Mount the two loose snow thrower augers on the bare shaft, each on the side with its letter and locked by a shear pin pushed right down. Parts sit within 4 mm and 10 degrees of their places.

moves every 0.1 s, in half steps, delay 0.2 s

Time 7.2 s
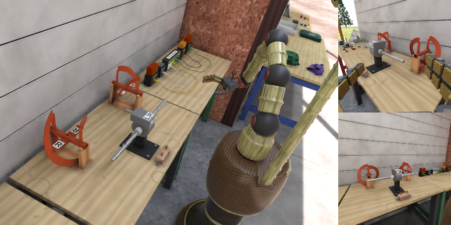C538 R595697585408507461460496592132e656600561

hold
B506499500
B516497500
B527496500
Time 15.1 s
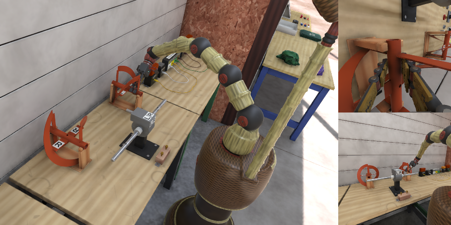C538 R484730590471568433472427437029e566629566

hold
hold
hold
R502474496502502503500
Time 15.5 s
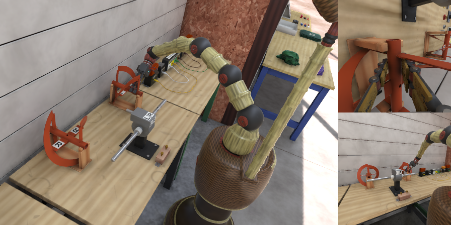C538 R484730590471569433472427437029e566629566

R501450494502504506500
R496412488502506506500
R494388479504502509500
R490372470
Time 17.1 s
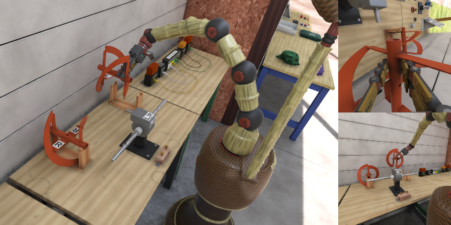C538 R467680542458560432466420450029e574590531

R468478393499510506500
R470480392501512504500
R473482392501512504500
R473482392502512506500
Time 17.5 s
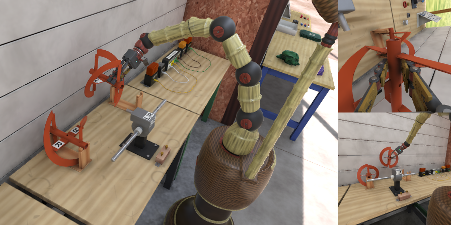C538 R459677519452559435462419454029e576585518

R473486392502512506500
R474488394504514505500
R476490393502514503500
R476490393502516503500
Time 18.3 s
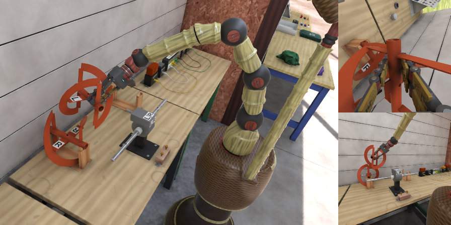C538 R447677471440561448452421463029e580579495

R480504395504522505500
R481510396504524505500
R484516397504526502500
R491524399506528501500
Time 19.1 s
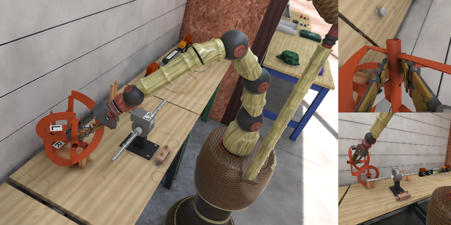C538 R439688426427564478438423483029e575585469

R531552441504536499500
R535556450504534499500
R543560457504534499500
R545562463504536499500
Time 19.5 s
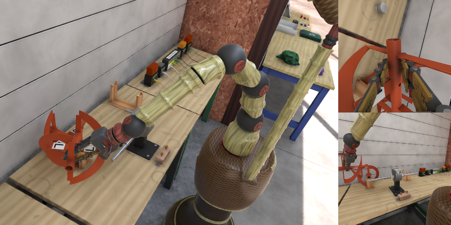C538 R444701412425566501434425500029e572594453

R547562466506536498500
R547560469505534496500
R546556475505530496500
R538542484504522499500
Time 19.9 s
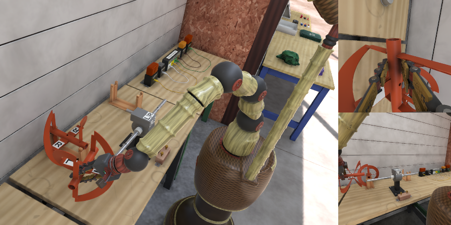C538 R454716404430568523435427519029e568605439

R528524491504514499500
R516504498
R508494501
Re500544500
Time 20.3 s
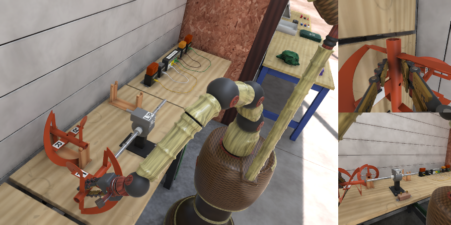C538 R460726400435569534438427529029e567611432

R504490502507500500500
Re503542500
R504490499507500500500
Re505538504
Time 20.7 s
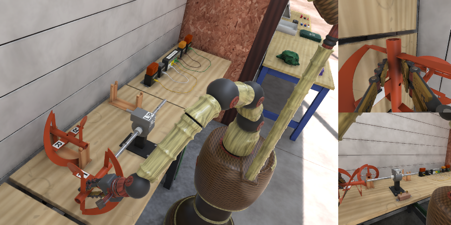C538 R460726400435568534437427528029e567611432

R504488502e505536506
R504488502504500499500
hold
R505488504
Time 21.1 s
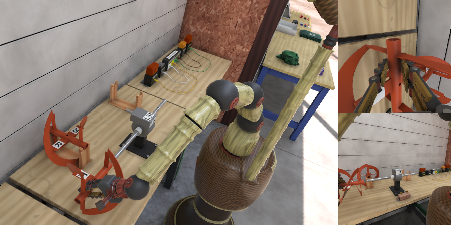C538 R460726400436568535437427527029e567611432

R507486512506502498500
R509484521506502495500
R511484524506502495500
R514486525
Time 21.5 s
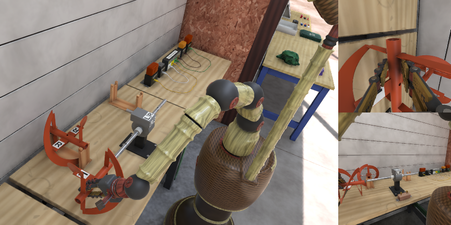C538 R461726401437569536437428527029e567611433

R515490523
R514490522
R517490532
R523492543
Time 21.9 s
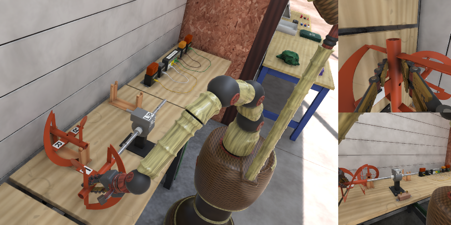C538 R462725406438569536436428527029e568608435

R531490560
R538488572
R539490581
R539490581
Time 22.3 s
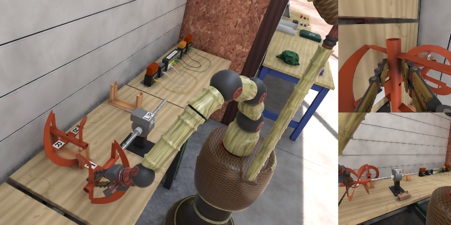C538 R467725416438569536436428527029e571602441

R539492581506502498500
R538492579
R539492581
R540492578
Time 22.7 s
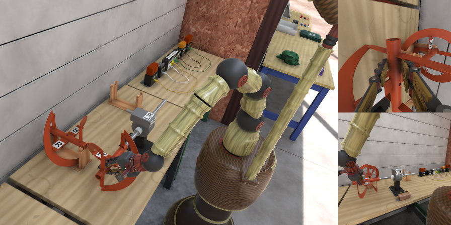C538 R475725433438569536436428527029e576596450

R536494570
R528494557
R522496539
R515496526
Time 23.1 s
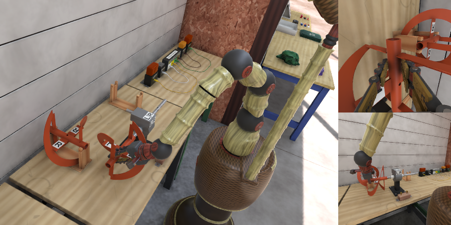C538 R481725449438569537436428527029e580592458

R514496522
R513496520
R511496514
hold
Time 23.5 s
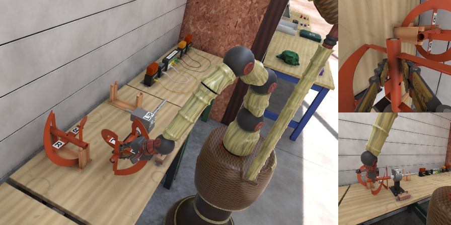C538 R484725454438569537436428527029e581591460

hold
R506492501504500499500
hold
R504492502504500499500
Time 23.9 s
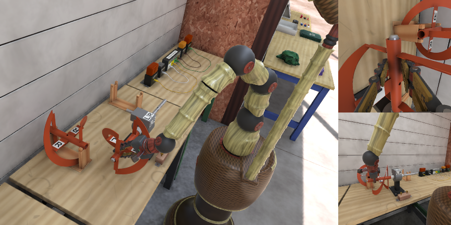C538 R484725455438569537436428527029e581591460

hold
R506492501504500499500
hold
R504492502504500499500
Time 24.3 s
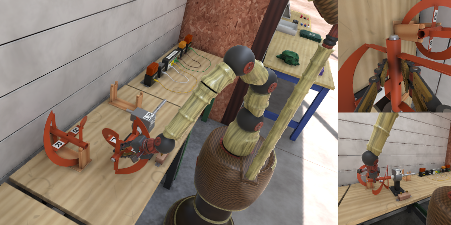C538 R484725455439569538436428527029e581591460

hold
R504492502504500499511
R504496502498498501500
hold
hold
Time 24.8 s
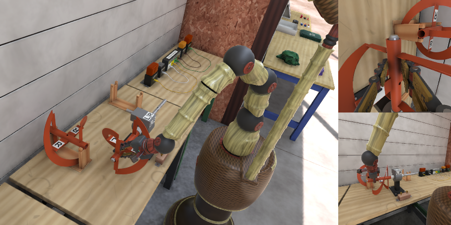C538 R484725455439569538436428527029e581591460

hold
R503500500
hold
hold
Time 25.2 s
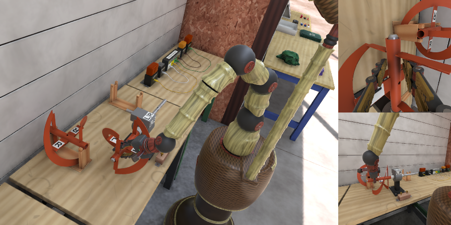C538 R484725455438569537436428527040e581591460

hold
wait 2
R502498503
R503498508498498501500
hold
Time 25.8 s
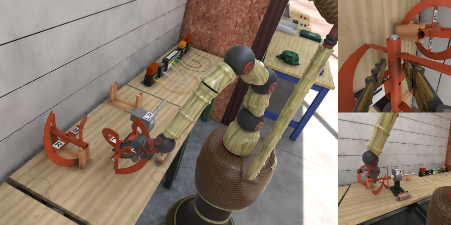C538 R484725455438569538436428527040e581591460

hold
hold
hold
R516484498500500500504
R534470494
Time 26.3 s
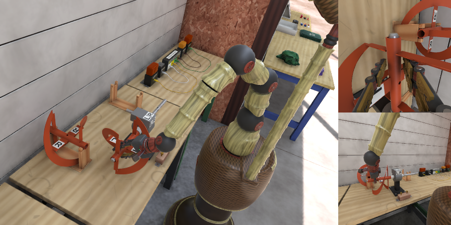C538 R484725456438569537436428527040e581591461

R550448489
R552432493501500502500
R531418517506498505500
R499414548510496507500
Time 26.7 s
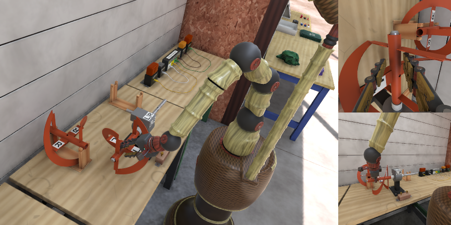C538 R491718454437569536436428526044e591584463

R465414557509492508500
R445418553508488507500
R430426544504482505500
R421434535502478503500
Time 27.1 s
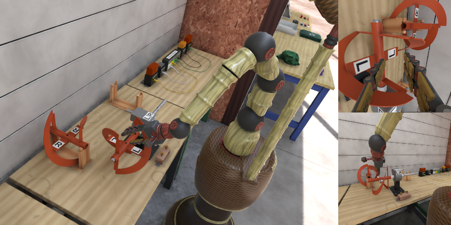C538 R489700462432564537439423519044e599577472

R413440531500476503500
R409448529496472501500
R411458528493470500500
R413468529492468499500
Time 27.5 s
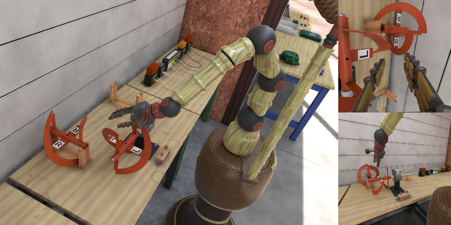C538 R471688469426563525437423508044e598575479

R418478525489466499500
R425484524489466499500
R434492523489466499500
R437498523489466499500
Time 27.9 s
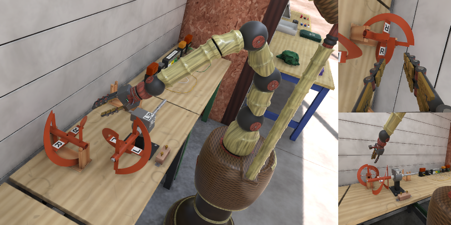C538 R452682475424565503435424499044e589575485

R443506524489466499500
R448512525489464499500
R453518524490462500500
R457522526491462502500
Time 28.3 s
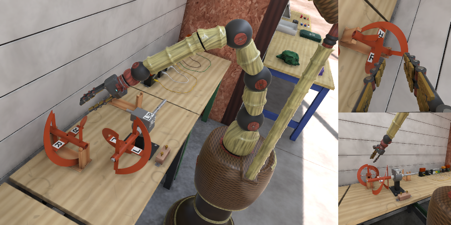C538 R440683479427566482435425489044e579579491

R461528525492464503500
R467532526494462502500
R471534525497462502500
R475536527498464504500
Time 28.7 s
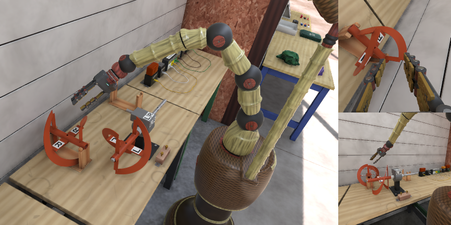C538 R428689485437564456440424475044e561592502

R478538524501464504500
R481540525504464505500
R484540525506464505500
R485540524509464506500
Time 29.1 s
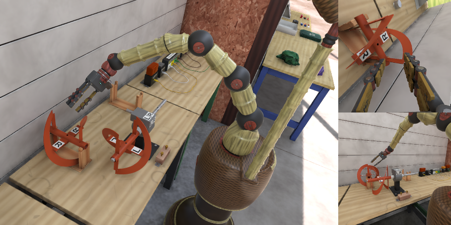C538 R422697490451563440451423459044e548606511

R489536521511468504500
R492532519512472503500
R497524515510478503500
R500516510506486501500
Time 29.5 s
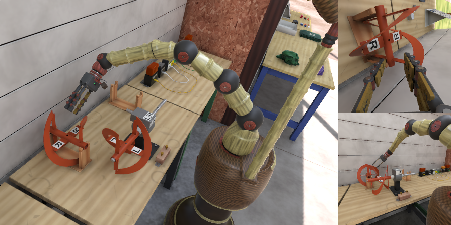C538 R419707495465566434466425443044e538621516

R501506504503494500500
hold
hold
hold
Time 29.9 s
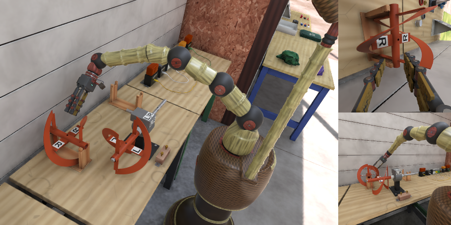C538 R418710496471569433472427437044e535626517

hold
R504496502
R501502494
R495514484
R487530467
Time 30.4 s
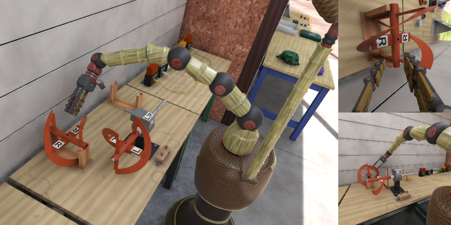C538 R418710496471569433472427437044e535626516

R478544451
R474550447
R474550447500502503500
R479542456
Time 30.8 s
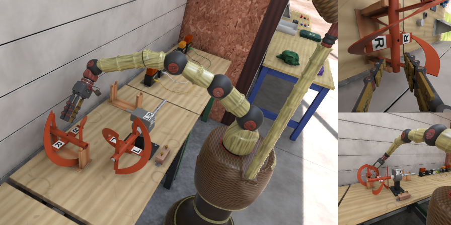C538 R413720487472569433472428437044e530634512

R483532465
R488526474498500501492
R490520480
R495512486
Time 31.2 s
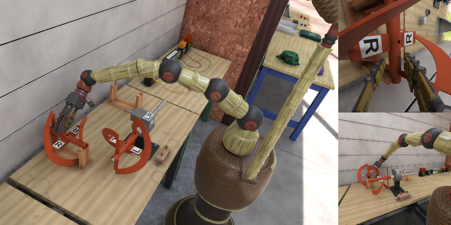C538 R408728478471568433472427438044e527641508

R498502494
hold
hold
R504496502500500500464
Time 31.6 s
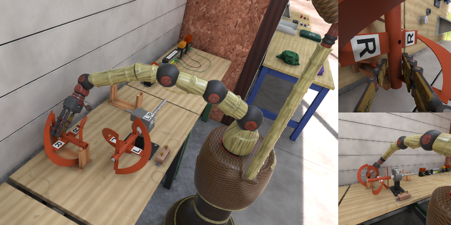C538 R407731476470568433472427438036e526644507

hold
hold
hold
hold
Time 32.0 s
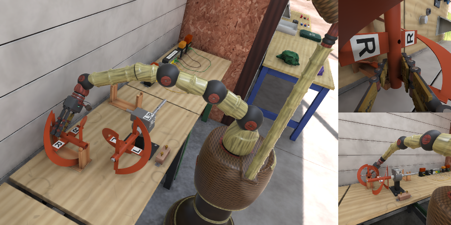C538 R407730476470568433472427438029e526644507

hold
hold
hold
R504476502499498498500
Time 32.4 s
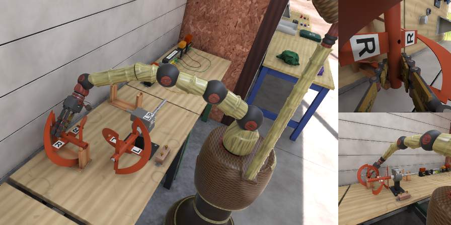C538 R407730476471568433472427438029e526644507

R505452504498496497500
R507414510498494497500
R512382519496496495500
R520366533
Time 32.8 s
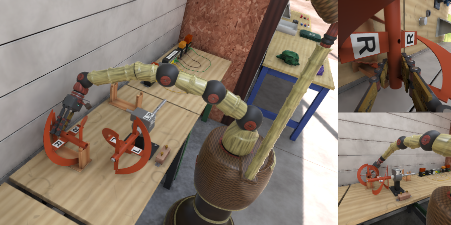C538 R407727477472569433473428437029e526644507

R523372543
R526382553
R532396561494500499500
R538410572491504502500
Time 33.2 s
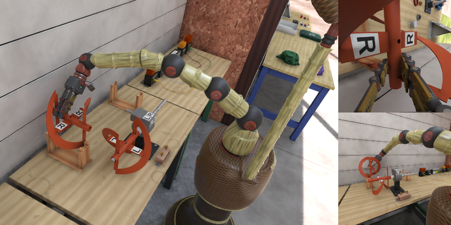C538 R411701485474569432473428436029e531630511

R546420583490508503500
R554434590490508503500
R558448592490510503500
R559462593490512500500
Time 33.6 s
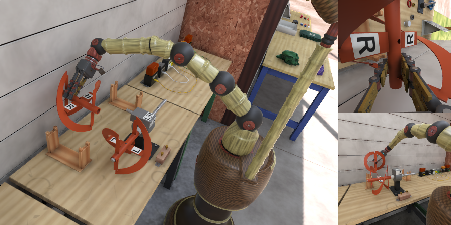C538 R419687502468564430473423442029e541617519

R562470591493514500500
R565474591493516500500
R569478590493518500500
R573484588494518499500
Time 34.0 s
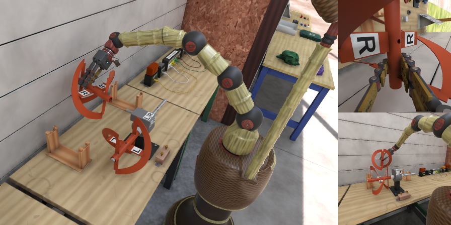C538 R431682522458560432470420448029e553606527

R573490585496520498500
R574492584498520497500
R578494582496520495500
R578494579496522498500
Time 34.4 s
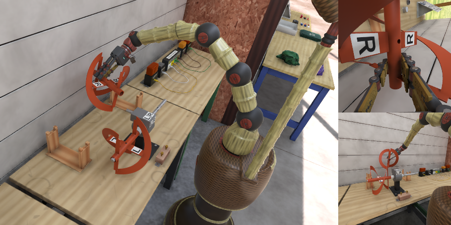C538 R447681541447558438464418454029e566597532

R580498578496524498500
R581498576498524497500
R582500574496524495500
R583504572496526498500
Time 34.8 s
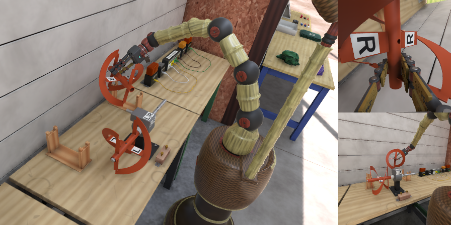C538 R463682558436557448457418462029e579590534

R586506570496526498500
R588506569496528498500
R587506567496528498500
R587510564496528498500
